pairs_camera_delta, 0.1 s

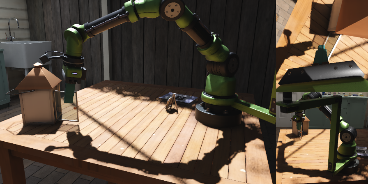R -241 25 827, -19 94 30, -39 -35 85, 0. Camera 346, 0 -96 -26

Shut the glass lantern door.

position x=+6 y=-6 z=+23 rotation rx=-1.5 ry=+0.0 rz=+3.6 grip=+1
